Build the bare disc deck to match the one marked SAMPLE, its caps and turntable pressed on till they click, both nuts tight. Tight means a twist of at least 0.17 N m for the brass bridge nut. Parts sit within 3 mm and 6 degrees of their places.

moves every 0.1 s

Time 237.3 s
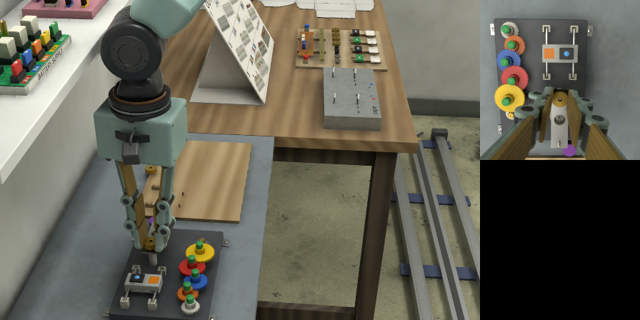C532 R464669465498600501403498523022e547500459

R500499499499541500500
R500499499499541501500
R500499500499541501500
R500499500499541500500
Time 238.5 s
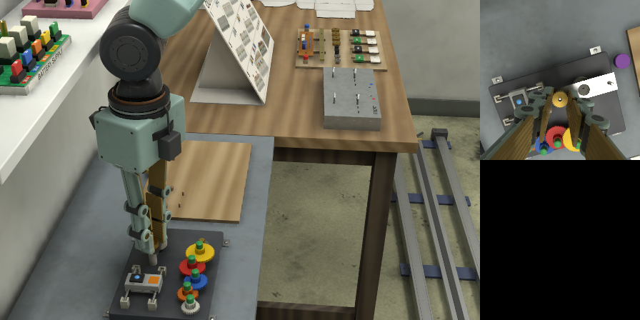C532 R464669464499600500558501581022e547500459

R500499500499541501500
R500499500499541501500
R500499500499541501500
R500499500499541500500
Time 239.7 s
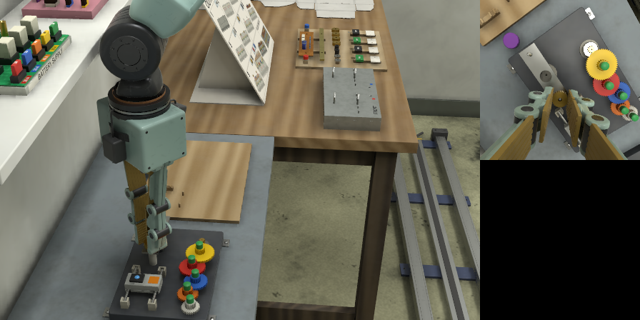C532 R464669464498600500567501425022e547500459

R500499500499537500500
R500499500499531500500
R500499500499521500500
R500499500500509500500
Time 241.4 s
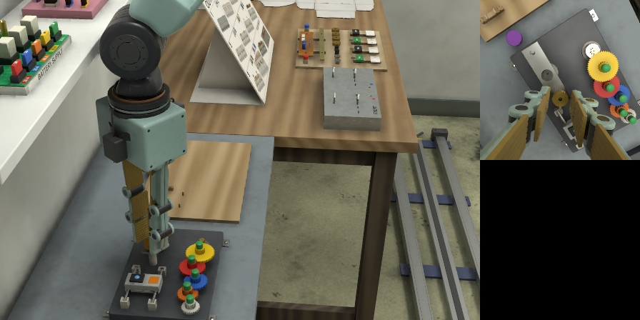C532 R464669464498600500576501434032e548500459

R501500500501459500500
R500500500500459500500
R500500500500459500500
R500500500501459500500
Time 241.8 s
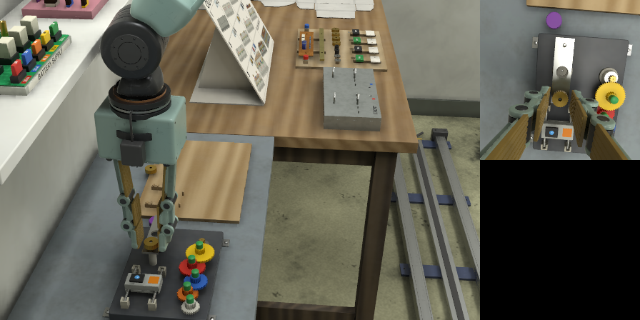C532 R464669464498600500600502491032e548500459

R500499500501460500500
R500500500501459500500
R500500500501459500500
R500500500501459500500
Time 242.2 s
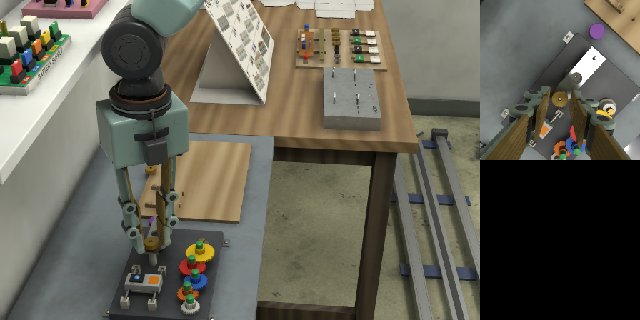C532 R464669464498600500590502544032e548500459

R500500500501459499500
R500500500501459499500
R500500500501460500500
R500500500500459500500
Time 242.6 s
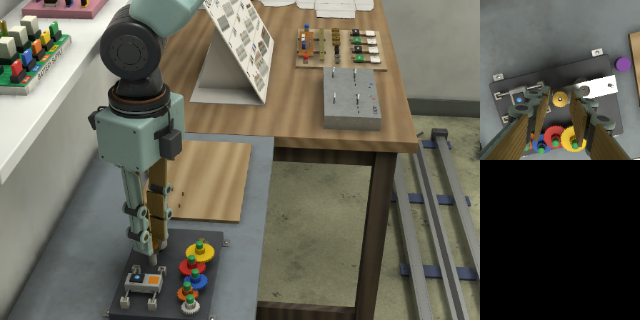C532 R464669464498600501540500592032e548500459

R500500500500459500500
R499500500501459500500
R500500500501460500500
R500500500501459500500
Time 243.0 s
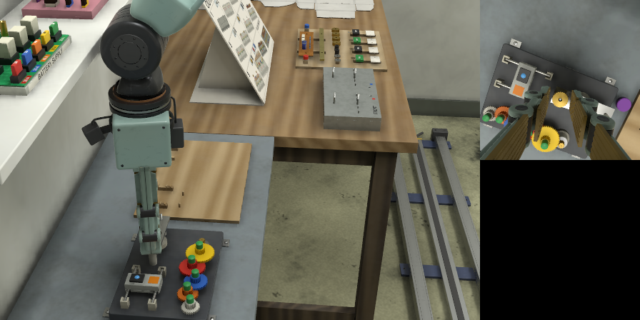C532 R464669464498600500480499598032e548500459

R500500500501459500500
R500500500501459500500
R500500500501459500500
R500500500500459500500
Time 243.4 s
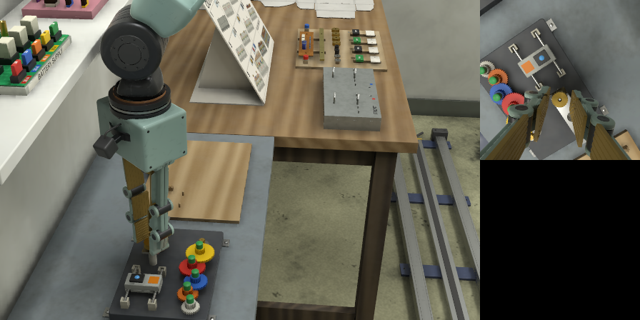C532 R464669464498600501426498567032e548500459

R500500500500459500500
R500500500501459500500
R500500500501459500500
R500500500501459500500
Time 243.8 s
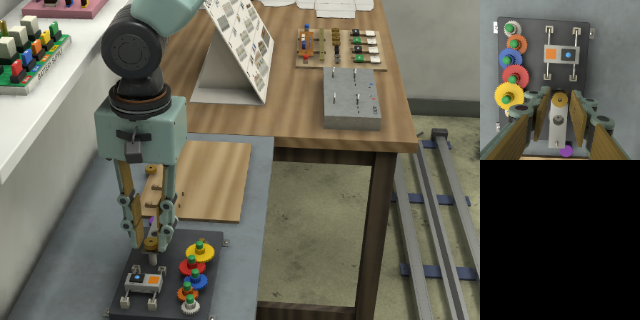C532 R464669464498600500402498519032e548500459

R500501500501459500500
R500500500501460500500
R500499500501459500500
R500500500501459500500
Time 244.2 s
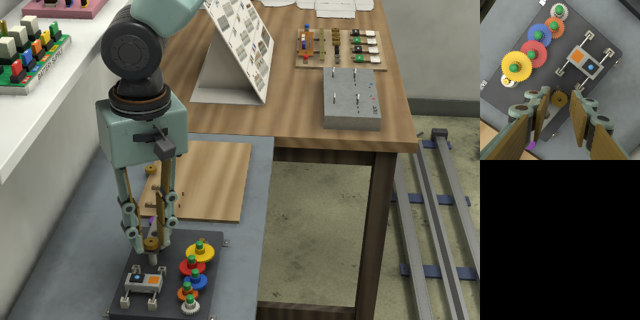C532 R464669464498600500413498451032e548500459

R500500500501459500500
R500500500501461500500
R500500500500467499500
R500500500500479500480
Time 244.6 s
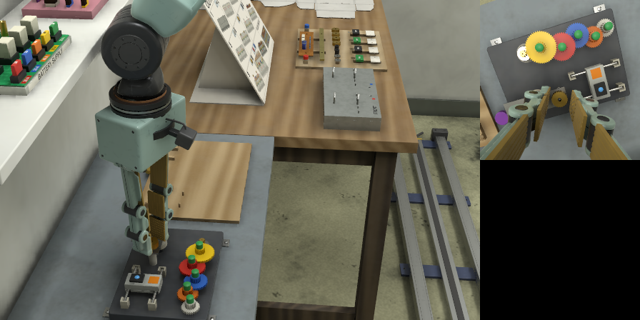C532 R464669464498600500453499412032e548500459

R500501500500500500500
R501499500500520500500
R500500500499533500500
R499500500499540500500
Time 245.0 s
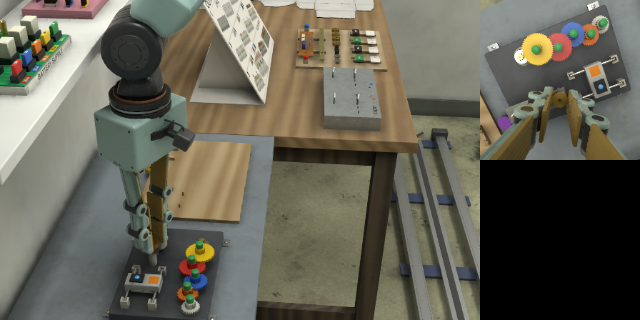C532 R464669464498600500436499423022e548500459

R499500500499542500500
R500500500499541500500
R500500500499541501500
R500500500499541501500
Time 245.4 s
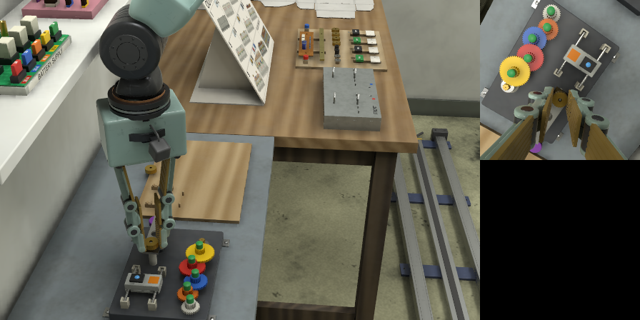C532 R464669464499600500403499475022e548500459

R500500500499541500500
R500500500499541500500
R500500500499541500500
R500500500500541500500
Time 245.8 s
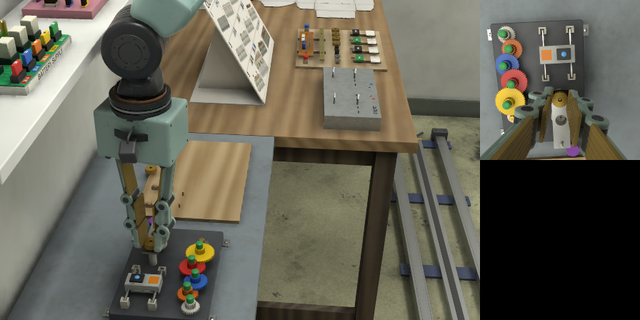C532 R464669464498600500404498529022e548500459

R500500500499541500500
R500500500499541500500
R500500500499541500500
R500500500499541500500
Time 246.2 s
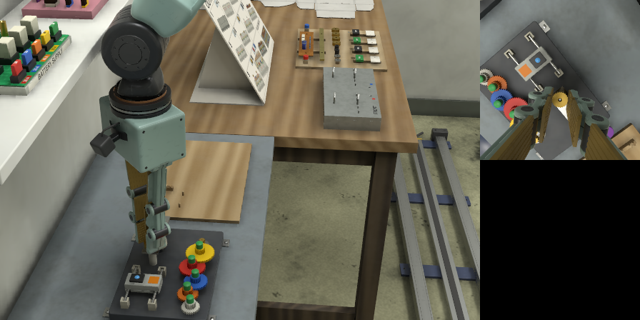C532 R464669464498600501446498584022e548500459

R500500500499541500500
R500500500499541500500
R500499500499541500500
R500499500498541500500
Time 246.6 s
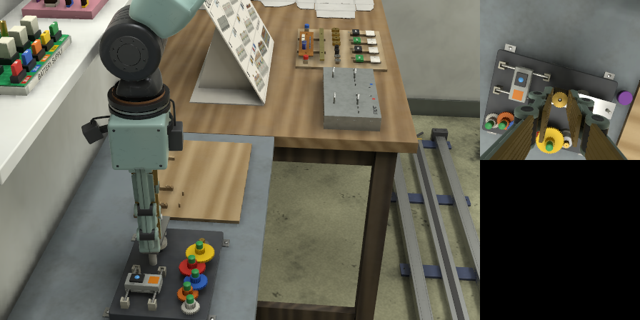C532 R464669464498600501505499600022e548500458

R501499500498541501500
R500500500499541500500
R500500500499541500500
R500500499499541500500
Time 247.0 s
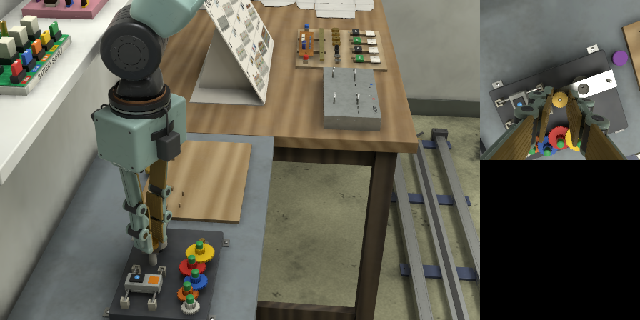C532 R464669464498600501557500582022e548500459

R500500499499541500500
R500500499499541500500
R500500500498541501500
R500499499499541501500
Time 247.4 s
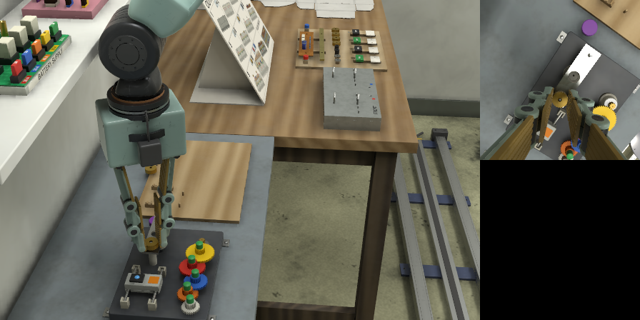C532 R464669465499600500596501526022e547500459

R500499499499541501500
R500499499499540500500
R500499499498541500500
R500499499499541501500
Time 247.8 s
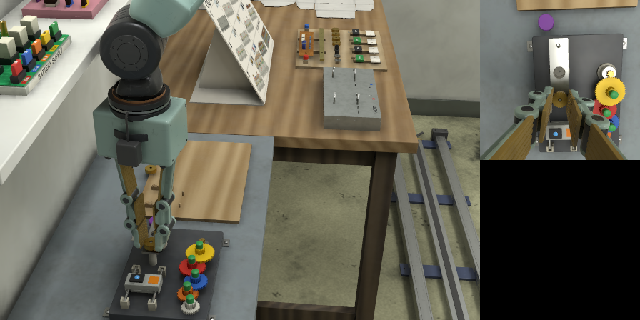C532 R464669465499600500594501465022e547500459

R500499499499541500500
R500499499499541500500
R500499499499541500500
R500499499499538501500
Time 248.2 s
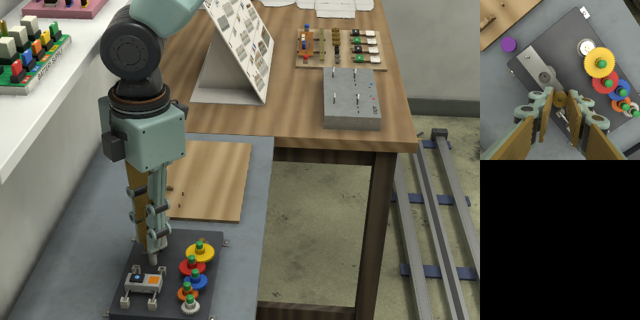C532 R464669464499600501562501422022e547500459

R499499499499531501500
R499499500499522500500
hold
hold
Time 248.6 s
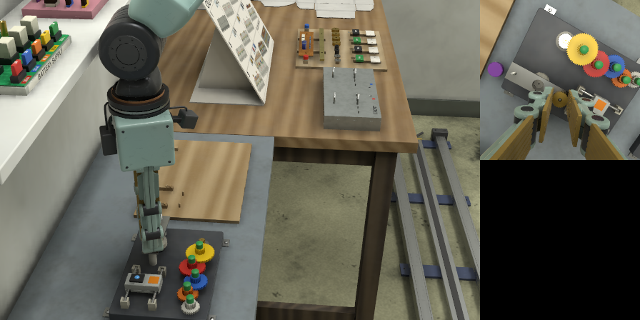C532 R464669464500600501525501403022e547500459

hold
R500499499500489501510
R499499499500478501500
R499499500500468500500
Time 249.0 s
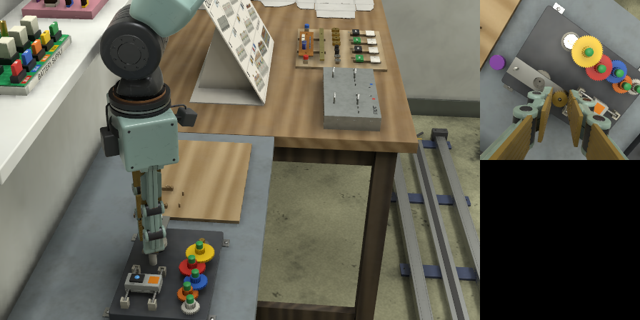C532 R464669464498600500539501408030e548500459

R500500500501461500500
R500501500501459500500
R501500500501459500500
R500500501501459500500
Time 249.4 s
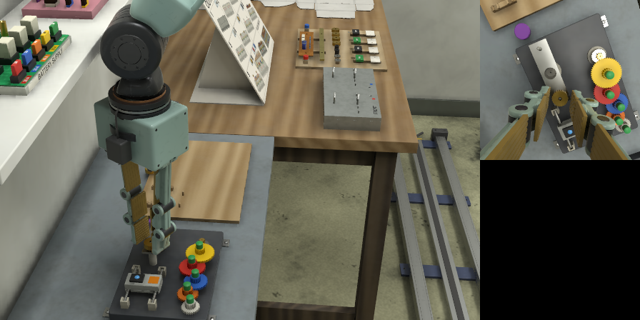C532 R464669464498600500585502447033e548500459

R500500500500459500500
R500500500500459500500
R500500500501459500500
R500500500501459500500
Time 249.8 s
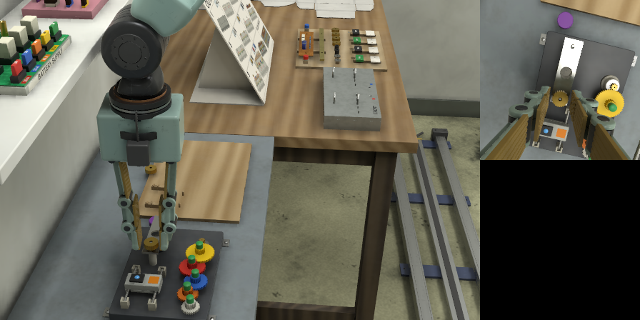C532 R464669464498600500600502506033e548500459

R500500500501459499500
R500500500501459499500
R500500500501459500500
R500500500501459500500
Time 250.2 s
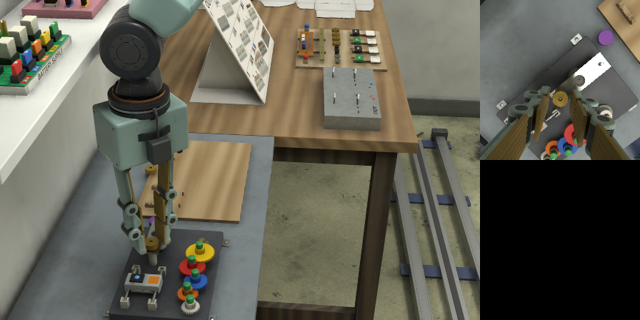C532 R464669464498600500577501564033e548500459

R500500500500459500500
R500500500500460500500
R500500500501460500500
R500500500501459500500
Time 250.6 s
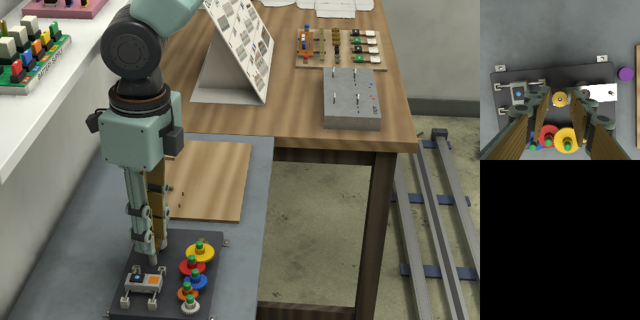C532 R464669464498600500526500597033e548500459

R500500500501459500500
R500500500501459500500
R500500500501459500500
R500500500501459500500
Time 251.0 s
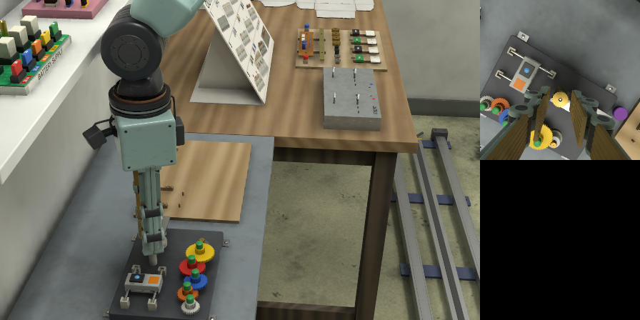C532 R464669464498600501464499593033e548500459

R500500500500459500500
R500500500500459500500
R500500500501459500500
R500500500501459500500
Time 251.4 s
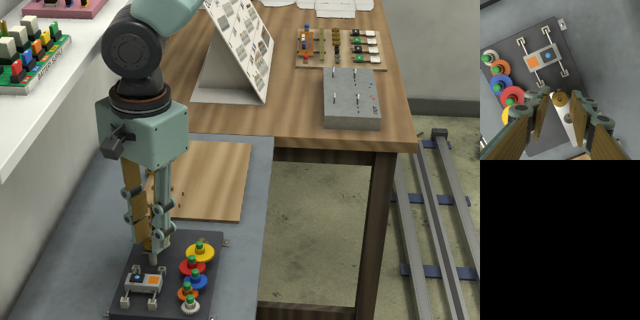C532 R464669464498600500416498555033e548500459

R500500500501459500500
R500500500501459500500
R500500500501459500500
R500500500501459500500
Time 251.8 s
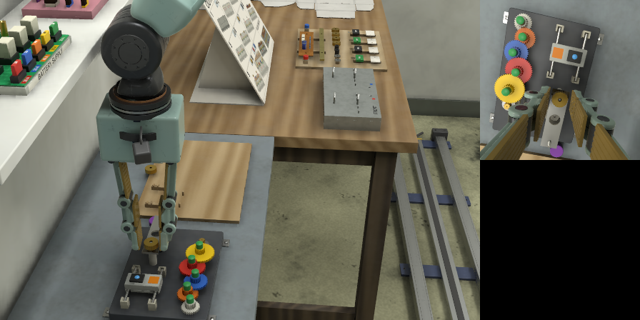C532 R464669464498600500400498496033e548500459

R500500500501459500500
R500500500501459500500
R500500500501459500500
R500500500500459499500
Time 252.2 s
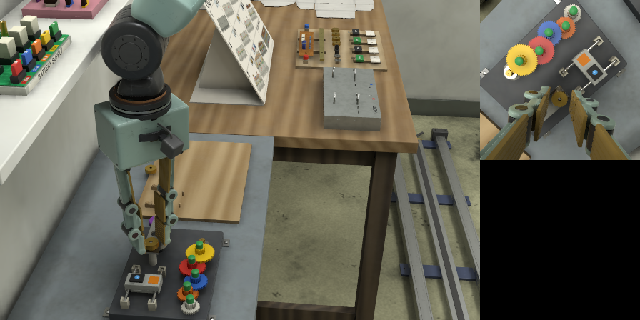C532 R464669464498600500422499438033e548500459

R500500500500461499500
R500500500501468500500
R500500500501480501480
R500500500500500500500
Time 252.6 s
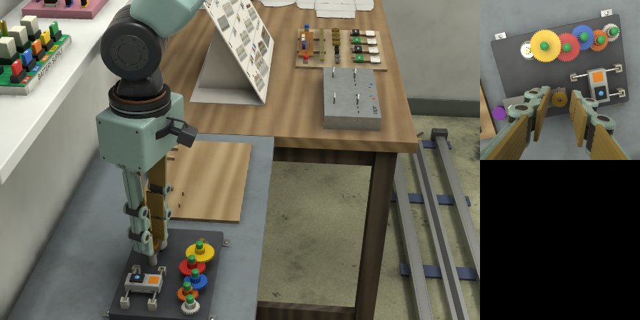C532 R464669464498600500456500410033e548500459

R500500500499519500500
R500500500499533500500
R500500500499540500500
R500500500499542500500
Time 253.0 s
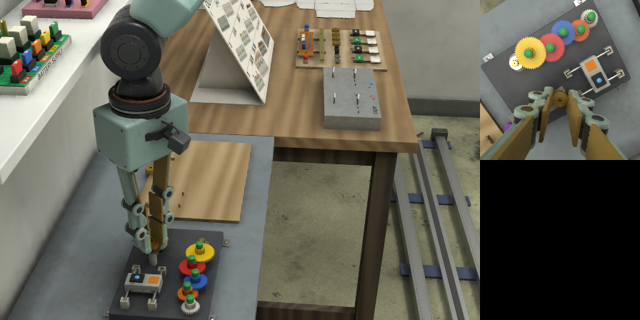C532 R464669464498600500425499434022e548500459

R500500500499542500500
R500500500499541500500
R500500500499541501500
R500500500499541501500
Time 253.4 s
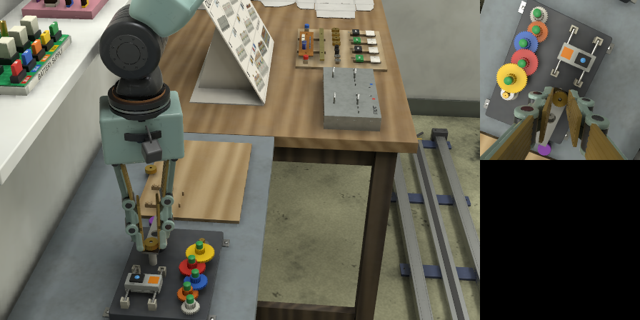C532 R464669464498600500400498491022e548500459

R500500500499541500500
R500500500499541500500
R500500500499541500500
R500499500499541500500
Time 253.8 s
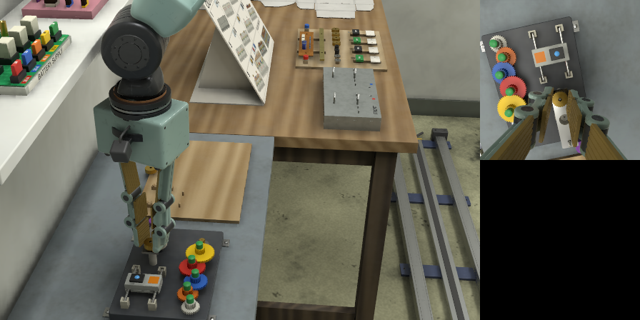C532 R464669464498600500414498551022e548500459

R500499500499541500500
R500499500499541500500
R500499500499541500500
R500499500499541500500
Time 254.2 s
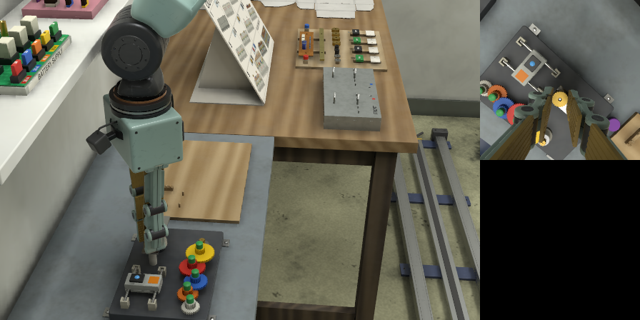C532 R464669464498600501460499591022e548500459

R500499500499541500500
R500499500499541500500
R500499500498541500500
R500499500498541500500
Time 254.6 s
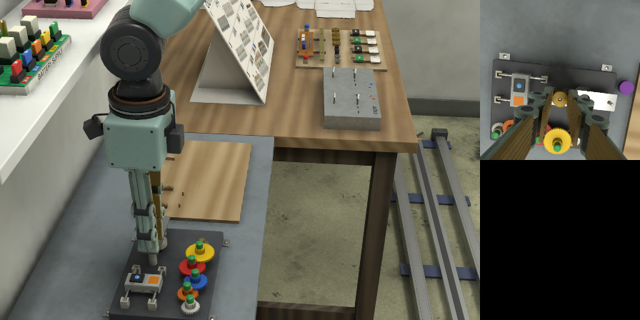C532 R464669464498600501521500598022e548500459

R500499500499541500500
R500499500499541501500
R500499500499541501500
R500499500499541500500
